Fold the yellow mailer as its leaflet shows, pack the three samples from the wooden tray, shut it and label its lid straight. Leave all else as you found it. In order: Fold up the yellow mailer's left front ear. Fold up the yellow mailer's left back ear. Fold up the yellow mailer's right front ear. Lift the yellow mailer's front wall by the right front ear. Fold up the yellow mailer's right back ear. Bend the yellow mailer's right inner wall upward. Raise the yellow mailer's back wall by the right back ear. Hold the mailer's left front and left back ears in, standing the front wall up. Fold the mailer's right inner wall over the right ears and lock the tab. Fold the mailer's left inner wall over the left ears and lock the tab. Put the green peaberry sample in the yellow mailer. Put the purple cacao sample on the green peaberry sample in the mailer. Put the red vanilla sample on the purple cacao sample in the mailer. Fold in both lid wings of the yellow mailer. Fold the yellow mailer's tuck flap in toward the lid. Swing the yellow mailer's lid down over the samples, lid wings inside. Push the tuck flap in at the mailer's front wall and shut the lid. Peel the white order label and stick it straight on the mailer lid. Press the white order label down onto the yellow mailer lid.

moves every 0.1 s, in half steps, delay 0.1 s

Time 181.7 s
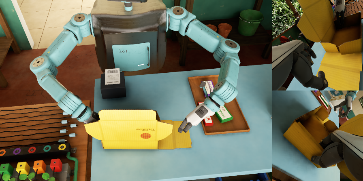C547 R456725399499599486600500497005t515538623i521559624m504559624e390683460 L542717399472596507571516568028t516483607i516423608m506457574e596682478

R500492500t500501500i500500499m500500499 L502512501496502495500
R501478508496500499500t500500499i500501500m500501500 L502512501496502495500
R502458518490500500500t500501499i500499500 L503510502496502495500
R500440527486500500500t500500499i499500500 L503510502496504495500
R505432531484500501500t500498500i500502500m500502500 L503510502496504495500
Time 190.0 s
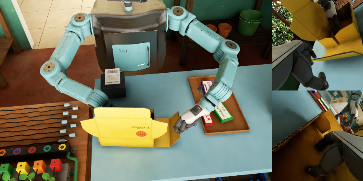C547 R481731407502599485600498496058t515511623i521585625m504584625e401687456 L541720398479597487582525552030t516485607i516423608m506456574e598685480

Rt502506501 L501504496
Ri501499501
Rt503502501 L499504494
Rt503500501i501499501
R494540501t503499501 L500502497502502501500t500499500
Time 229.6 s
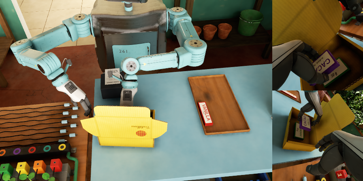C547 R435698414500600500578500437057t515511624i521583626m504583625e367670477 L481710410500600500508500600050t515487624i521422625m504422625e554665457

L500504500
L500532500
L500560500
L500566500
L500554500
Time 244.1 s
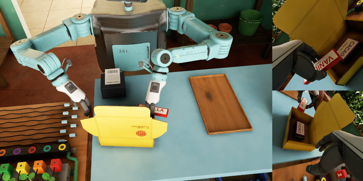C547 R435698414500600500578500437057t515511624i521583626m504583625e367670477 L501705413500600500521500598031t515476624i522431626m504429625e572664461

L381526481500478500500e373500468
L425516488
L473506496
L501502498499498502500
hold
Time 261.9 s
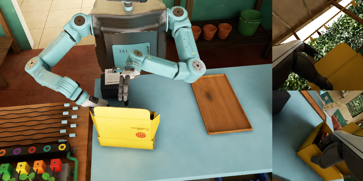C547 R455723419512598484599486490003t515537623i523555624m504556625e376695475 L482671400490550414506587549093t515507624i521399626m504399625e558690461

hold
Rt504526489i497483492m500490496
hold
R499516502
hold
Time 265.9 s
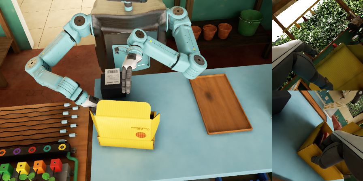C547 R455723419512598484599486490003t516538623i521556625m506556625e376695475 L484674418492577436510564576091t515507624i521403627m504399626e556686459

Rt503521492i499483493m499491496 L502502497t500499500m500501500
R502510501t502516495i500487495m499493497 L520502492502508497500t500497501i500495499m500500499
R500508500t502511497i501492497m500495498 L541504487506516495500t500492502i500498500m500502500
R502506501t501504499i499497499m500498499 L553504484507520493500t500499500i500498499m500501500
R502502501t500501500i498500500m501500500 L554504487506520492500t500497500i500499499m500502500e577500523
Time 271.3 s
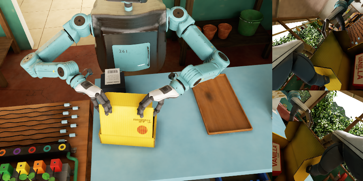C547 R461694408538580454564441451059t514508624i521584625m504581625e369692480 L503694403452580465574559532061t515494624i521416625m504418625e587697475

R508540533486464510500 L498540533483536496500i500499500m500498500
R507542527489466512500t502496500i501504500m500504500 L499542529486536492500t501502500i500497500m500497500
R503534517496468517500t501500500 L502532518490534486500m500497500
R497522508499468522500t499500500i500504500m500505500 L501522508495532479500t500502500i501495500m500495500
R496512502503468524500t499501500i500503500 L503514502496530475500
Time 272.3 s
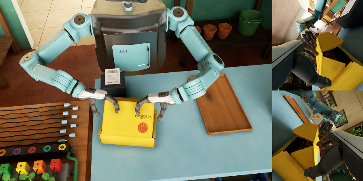C547 R460707415529592473595470499076t515502624i521595625m504591625e374687473 L505707410466592481593530477077t515498624i521404625m504409625e578692467

R503520510502490521500i500497500 L500520510495510479500i501503501
R501508506501496508500 Li501504500
Ri500498500 Li501504500
R500500500i500498500 Li501504500
Li500504500
R499482492499508492500t500498500i500500501m500502500e491492506 L503484492501492508500t500502500i500502500m500498500
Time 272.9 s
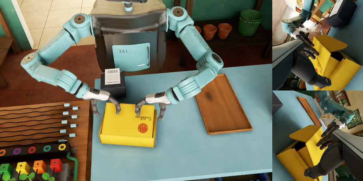C547 R460709417521594475598479504074t515502624i521592625m504591625e375686471 L505709411473594480594521472075t515498624i522407625m504409625e577691466

R500450480497522473500e480494518 L506452482504480525500i500501501
R496436465504534471500t500496500i500504500m500504500e486490512 L502434480507464525500t500502500i500499501m500498500
R490452449517540487500e505478489 L492438487513452502500
R489480436528540505500t500495500i500505499m500504500 L485448494518446481500t500501500i500498499m500498500
R490512434537538517500i500504500m500504500 L481456499523446472500t500501500
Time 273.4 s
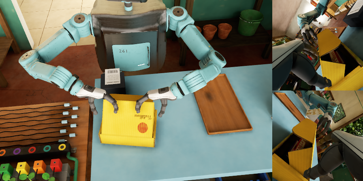C547 R459698408527593475592467478082t515498624i521595625m504596625e376681470 L505697408472593479596530502078t515500624i522408626m504407625e580685467

R494540437539534525500t500496500i500504500m500504500 L479458505524446470500t500502500i499497499e481422479
R495566442538528530500i500503500 L480462508524446470500t500501500e467418477
R497578456530518526500t500499500i500500501m501500500 L478462507524444470500i500499500
R500580476517508517500t500501500i500499500 L474466506524444470500
R502566494507500507500t500503500i500498500m500499500 L465468507522446476500t500496500i500503500m500501500
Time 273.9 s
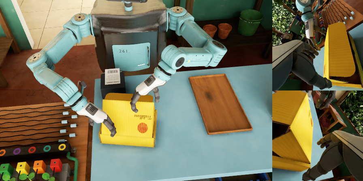C547 R457713395503600502587498450091t515494624i521600626m504599625e391679459 L501687409506600494586498552081t515502624i521405625m504405625e570665461

R503542502502496501500t500511502i500493501m500496501 L456476510517448483500t500492501i500506501m500503500
R505520503t500502500i500498500m500497500 L452486512513454489500t500496500i500504500m500505500
R503508502497498500500t500507501i500496501m500497500 L452496512507466497500t500492500i500506500m500503500
R502502501t500497499i500501499m499500500 L453502511502474504500t500500499i500501500m500502500
Rm500501500 L456502510501478506500t500497500i500503500m500502500
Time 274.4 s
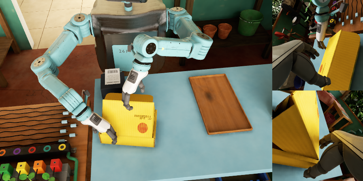C547 R458721395501600503587500451079t515501625i521595626m504596625e391682459 L489683413516598511558482579068t515493624i521412625m504409625e555657458

L456502510501478506500t500490500i500508500m500506500
L456504510500478507500t500497500i500504500m500505500
L456504510498480506500t500497500i500503500m500505500
L456504510499480504500i500501500m500501500
L465502507500484503500t500494500i500505500m500501500
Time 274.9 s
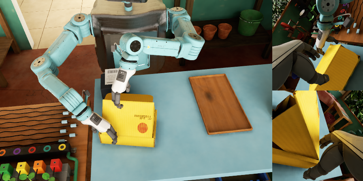C547 R458721395501600503587500451084t515498624i521596625m504597625e391682459 L477683416508599514542484589057t515489624i521417625m504416625e546656458

L482502504500492503500t500499500i500501500
Lt500501500m500502500
hold
Lm500502500
L500502503497500500500
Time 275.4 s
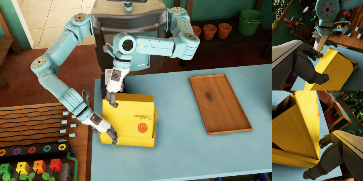C547 R458721395501600503587500451084t515498624i521596625m504597625e391682459 L474684416506599514537484592054t515487624i521419625m504417625e544656458

L506514516487498505500e533506499
L511528533473498510500
L513532536466500513500
L508532530468502514500
L503530520468502514500
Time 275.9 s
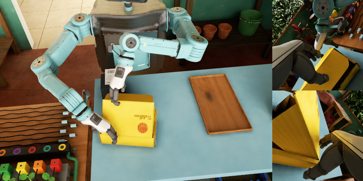C547 R458721395501600503587500451084t515498624i521596625m504597625e391682459 L476689422498600495537506593054t515488624i521419625m504418625e557662458

L503528510468502514500
L502532504466502513500
L503538500469502512500
L499542492485502507500
L497542483500500500500e502518501
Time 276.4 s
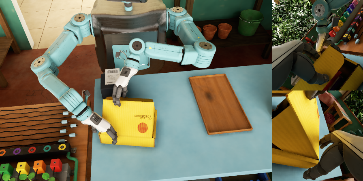C547 R458721395501600503587500451084t515498624i521596625m504597625e391682459 L476697422486593467536536586055t515488624i521419625m504418625e565672459

L496544478508500496500
L497544480511500495500
L499546494510498497500
L501542508t499500500i500498500m500498500
L503530512508500496500t499499500m500498500
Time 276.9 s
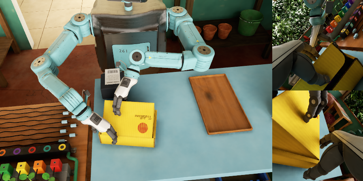C547 R458721395501600503587500451084t515498624i521596625m504597625e391682459 L475708420489596473536529588059t516491624i521417625m504418625e563676459

L503514510512500494500t499500500i500496500m500496500
L501506506515498493500t500501500i500496500m500496500
L502502504517498493500t500503500i500496500m500496500
L501506506524498490500t500504500i500495500m500495501
L500512507528498488500e477484494
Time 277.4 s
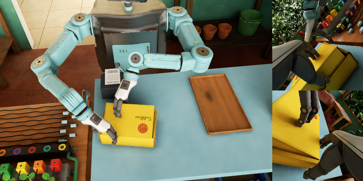C547 R458721395501600503587500451084t515498624i521596625m504597625e391682459 L476711422494598484537517591067t515493624i521411625m504411625e561675458

L501522506531498488500e475488494
L500526503533498489500i500501500
Ri501500500 L499518502523500492500i500502500m500501500
Lm500503500
Lm500504501
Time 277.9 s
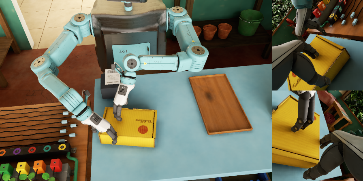C547 R458720395501600502587500451084t515498624i521596625m504597625e391682459 L476714424502600505536494593072t515495624i521410625m504406625e556673457

Lm500505501
Lm500505501
Lm501506501
Lm501507501
R500486500t500502500i500498500m500499500 L509492504t500498500i500503500
R500460500t500508501i500494501m500497500 L524456505503502500500m500506501
R502442501t501516501i499489501m500494500 L550436502498506503500t500496500i500504500m500504500
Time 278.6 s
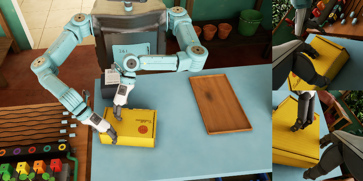C547 R458719395501600503587500451082t515499624i521595625m504596625e391680459 L477713424503600506536493593067t515495624i521412625m504412625e558671458

R507440505497504498500t501525500i499483501m500491500 L581448504494512505500t501493500i500505500
R515450510493510495500t501522499i500485500m500491500 L604468503492516504500t500499500i500502500m500502500e610494535
R522462518489516492500t501520496i500486498m500489499e475484511 L611476503492516504500t500497500i500503500m500502500e617498546
R529470525485522490500t499486499i501507499m500499500 L610476505492516504500t500490500i500508500m500505500e610500556
R535478530482526487500 L610476505491516506500t500497500i500503500m500504500
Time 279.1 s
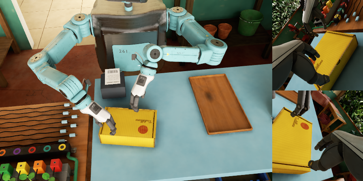C547 R461706397505600496583493444034t516528623i521573625m504582625e387675461 L500702424499600499547501588058t515490624i521417625m504416625e585669467

R540482533479528485500t499487501i500506500m500499500 L611476503491516506500t500493500i500505500m500504500
R542484535479528485500t500496500i500501500m500498500 L611478503494514505500t500501500i500499500
R540482533479528485500t500502500m500499500 L610478505494514505500t500499500i500501500m500501500
R541482532479528485500t500506500i500497500m500499500 L611478503492516504500t500493499i500506499m500503499
R543482533479528485500t500503500i500498500m500498500 L613478504491516506500t500497500i500503500m500505500
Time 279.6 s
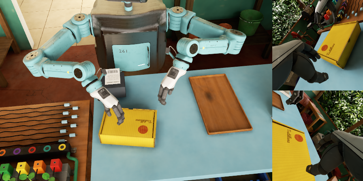C547 R472700405514596474564471429056t515512624i521583625m504583625e384678463 L529695425493599492559511580047t515484625i521422625m504420625e607672489

R543482533479530485500t500503500i500495500m500495500 L611478503491516506500t500492499i500505500m500504500
R541482532479530485500t500503500i500495500m500495500 L586482503493512503500t500502500i500499500m500501500
R541482532479530485500i500495500m500495500 L542492500497506500500i500499500m500501500
R541482532478530487500t500504500i500495500m500495500 L508498499
R541482532478528487500t500504500i500496500m500495500
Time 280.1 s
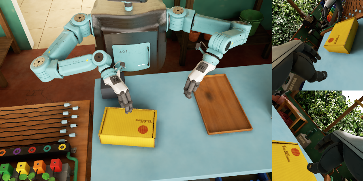C547 R483695413517586452538450423044t515517624i521576625m504577625e396684458 L549691426488598487566518573041t515481624i521425625m504425625e614672501

R544482531478528487500t500504500i500495500m500495500
R544484531479530485500t500504500i500496500m500496500e590510478
R533488526484524488500t500502500i500498500m500499500e573504483
R516492512t501510498i500493498m500497499
R503498502t500501500i500499500m499500500
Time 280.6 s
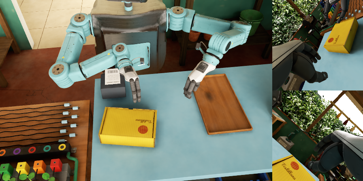C547 R493690420513574435514433427033t515523624i521570625m504571625e414687453 L550691426488599487566517573041t515481624i521425625m504425625e614672501

Rt500507499i500495500m500497500 L500500500
Rt499497501i500503501m500500501
hold
Rm500501500 B495499499
B486497497
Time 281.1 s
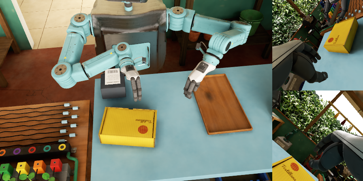C547 R493690420513575435514433427029t515525624i521569625m504570625e413687454 L550691426488599487566517573041t515481624i521425625m504425625e614672501

B475494496
B465492494
B456491493
B449490491
B444488490
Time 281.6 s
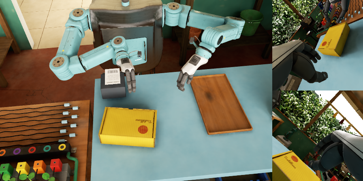C547 R485691438511575434512433426031t515524624i521570625m504570625e406687475 L542691442488599488568517572041t515481624i521425625m504425625e608672518

B440487490
B437487489
B435487489
B436487489
B438487489
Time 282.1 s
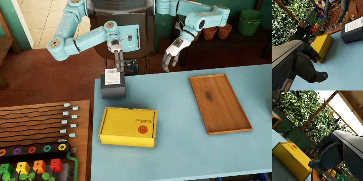C547 R472690472508575434509433426031t515524624i521570625m504570625e394687513 L529691474488599488570517569041t515481624i521425625m504425625e597672548

B442488490
B448489491
B455490492
B462492493
B471494495
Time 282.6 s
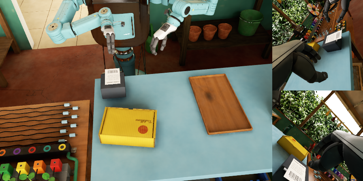C547 R462690502506574434507433426031t515524624i521570625m504570625e385687544 L518691502487599488573517566041t515481624i521425625m504425625e590672572

B481496497
B491498499
hold
hold
hold
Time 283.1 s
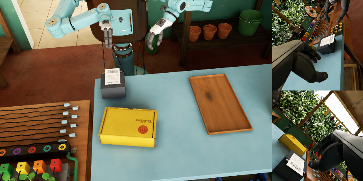C547 R459690509506575434506433426031t515524624i521570625m504570625e384687550 L516691508487599489573517566041t515481624i521425625m504425625e589672576

hold
R500538500486500500500
R501578498472502497500
R501596498468500497500e491562523
R502592497468500497500i500499500m500499500e495552521
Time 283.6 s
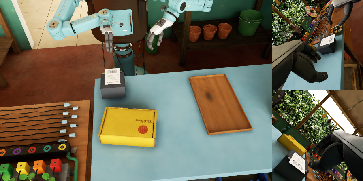C547 R460700508506566425505425435031t515524624i521570625m504570625e383696553 L516691508487599489573517566041t515481624i521425625m504425625e589672576

R503576485477500498500e501538516
R504556471486500500500t500501500i500499500m500498500
R502534462i500499500m500499500
R504518463t500503500i500498500m500498500
R503506468t500505499i500497499m500499500
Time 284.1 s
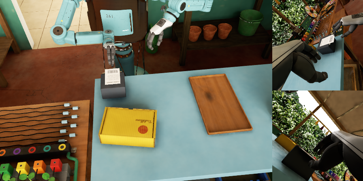C547 R460715501506553416504415447028t515525624i521568625m504568625e383702555 L516691508487599489573517566041t515481624i521425625m504425625e589672576

R503504472t500502500i500498500m500498500
R503502472t500502500i500498500m500499500e503490495
R501500474t501506498i500496499m500498499e505490493
R502500484t500502500i500499500m500499500
Rt500498500i500501500
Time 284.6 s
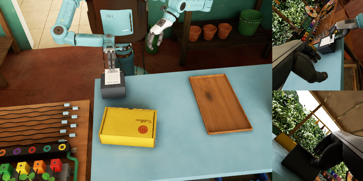C547 R461716494506553416504416447019t516531623i521564625m504566625e384700554 L516691508487599489573517566041t515481624i521425625m504425625e589672576

Ri500502501
Rt500500501i500499500m500498500
Rt500503500m500499500
Rt500501500i500498500m500499500
Rt500503499m500499500
Rt500506498i500496499m500498499
Rt500500501i500499500m500499500
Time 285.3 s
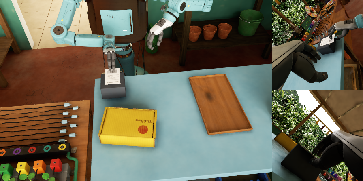C547 R461716494506553416504416447015t515532623i521562625m504563625e384700554 L516691508487599489573517566041t515481624i521425625m504425625e589672576

Rt500501500i500498500
Rt500505499i500496499m500498500
Rt500499500i500501500m500501500
Rt500503500i500499500m500499500
Rt500498501i500501501
R501498498i500501500m500500501
Rt500504499i500497499m500498500
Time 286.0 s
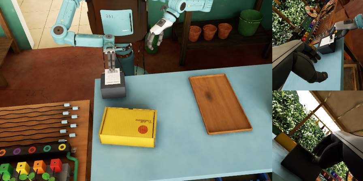C547 R461716494506554416504416447012t515534624i521560625m504562625e384700554 L516691508487599489573517566041t515481624i521425625m504425625e589672576

Rt500499500i500500501m500499500
Rt500503499i500498500m500499499
Rt500507498i500495499m500498499
Rt500498500i500499499m499500500
Rt500501500i500498499m500499500
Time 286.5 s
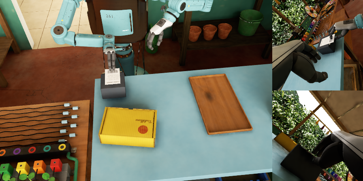C547 R461716494506553416504416447004t515539623i521557625m504560624e384700554 L516691508487599489573517566041t515481624i521425625m504425625e589672576

Rt501505499i500495499m500498500
Rt501509497i500494498m500497499
Rm500497499
Rt500506498i499494498m500497499
hold
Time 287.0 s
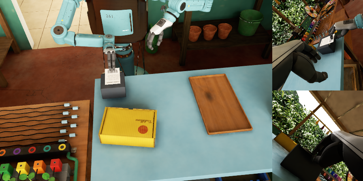C547 R461716494506553416504415447000t516541622i521555624m504557624e384700554 L516691508487599489573517566041t515481624i521425625m504425625e589672576

hold
hold
R498500499t501506498i500494498
hold
hold
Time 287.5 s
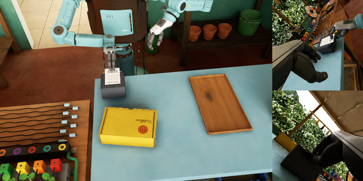C547 R461716494506553416504415447000t516541622i521555624m504556624e384700554 L516691508487599489573517566041t515481624i521425625m504425625e589672576

R499486502
R499470504
R499456502503500500500i499494498
R500448497504500501500i499494498m500499500e495468489
R501440488507500500500t500505499e498460486
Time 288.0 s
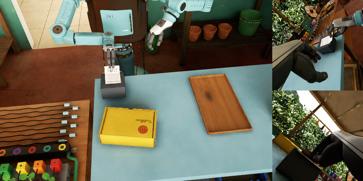C547 R461709494506554416504416446000t516542622i521553624m504556624e383696553 L516691508487599489573517566041t515481624i521425625m504425625e589672576

R503436482509500501500m500498500e500458486
R504432481509500501500i500495498e500456486
R503426478510500500500t500506498i500494498m500497499e503452485
R506420477510500500500e508450486
R512422479509500501500i500493498e519452487 L501502496500502500500
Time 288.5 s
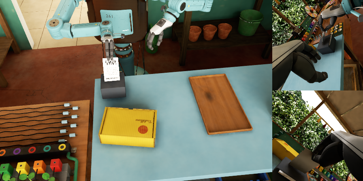C547 R461691489506561421504421439000t516542622i521553624m504556624e384684549 L516691508487599489573517566041t515481624i521425625m504425625e589672576

R540450492506504502500e550466484 L505508469502510497500
R569482503503508500500e583486483 L509516443505520493500
R585504509501512498500t500507498m501497499e601498489 L512520428506526492500
R586512510500512500500e606500497 L513518426503528492500
R587514516500512500500e604486503 L512516428503526492500
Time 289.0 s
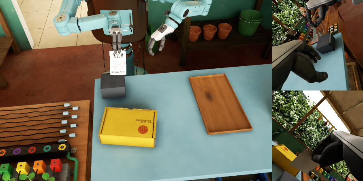C547 R476684488501565424500424435000t516542623i521552625m504555624e405680546 L518695496490599494583512554041t515482624i521425625m504425625e580673565

R580514515500510500500e597482508 L512516432503524492500
R550508509500506500500e559488507 L507512456502516494500
R518504503
hold
hold
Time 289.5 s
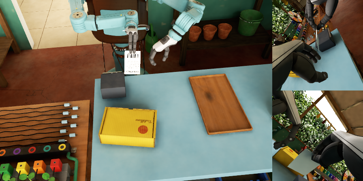C547 R489686491496565424497424435000t516542623i521553625m505555624e418677547 L520697485494600497591507542041t515482624i521425625m504425625e572673556

R500500500
hold
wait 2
R500500497
hold
hold
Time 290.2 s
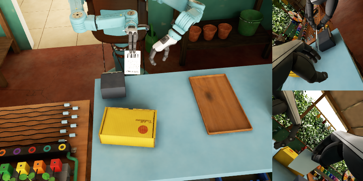C547 R489686490496565424497424435000t516542623i521553625m505555624e418677547 L520697485494600497590507542041t515482624i521425625m504425625e572673556

hold
B503500500
B511501499
B522502497
R501502496 B534503496
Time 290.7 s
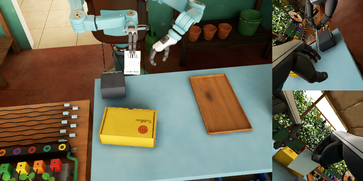C547 R489685488496564424497424436000t516542623i521553625m505555624e418677542 L520697483494600496591507542041t515482624i521425625m504425625e572673551

B544503495
B552504494
Rt501507497i499493497m500496498 L500500497 B557505494
B561505493
B564505493
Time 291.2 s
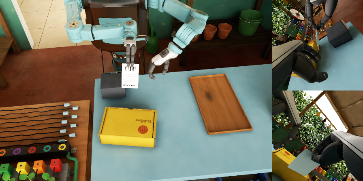C547 R486686460495565424495424436000t516542623i521552625m505555624e416677514 L517697454494600497591507540041t515482624i521425625m504425625e570673520

B564505493
B562504493
B557504493
B551504494
B543503495
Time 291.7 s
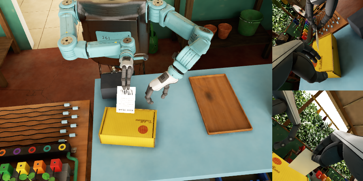C547 R482686425492565424493424436000t516542623i521552624m505554624e414677482 L512697418494600497592507537041t515482624i521425625m504425625e568673484

B533503496
B522502497
B511501499
hold
hold
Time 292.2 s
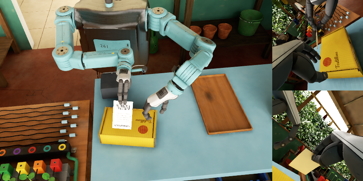C547 R480686411492565424493424436000t516542623i521552624m505554624e413677472 L511697404494600497593507536041t515482624i521425625m504425625e567673472

hold
hold
hold
hold
R500502500 L498500499i500499500m500499500
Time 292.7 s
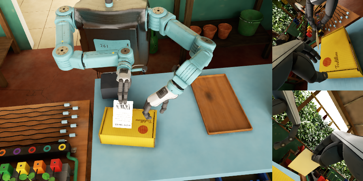C547 R480686411492565424493424436000t516542623i521552624m505554624e413677472 L511697404494600497593507536041t515482624i521425625m504425625e567673472

R494516498500502497500 L485506494502508494500
R487532493500504493500 L469514488504514488500t500501500
R483538493500504490500 L460518484504518483500m500499500
R485538494499504492500 L462518485504518483500t500502500i500499500m500499500
R491532496 L463516486503518485500t500501500
